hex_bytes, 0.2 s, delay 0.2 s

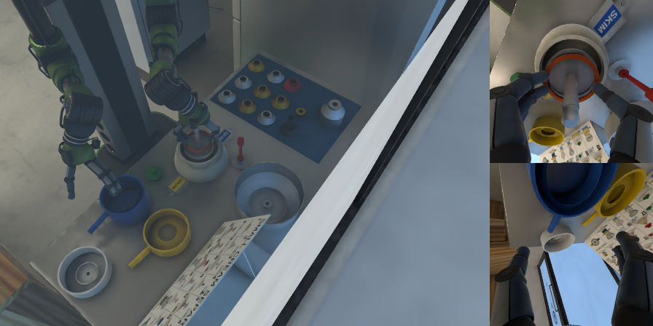R -409 901 472, 23 76 -60, 94 -32 -5, 126, tips 0 -75 146, 12 74 147, -12 74 147. L -141 941 683, -1 100 -1, 100 1 -4, 65, tips 0 40 142, 12 -41 143, -12 -41 143. Base. Camera 1844, 1 85 53, 100 -1 0

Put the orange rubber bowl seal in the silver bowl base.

8008008008008008000008008008008008008008008008007FF8078338008008009BA800800800800800800800800800800800800
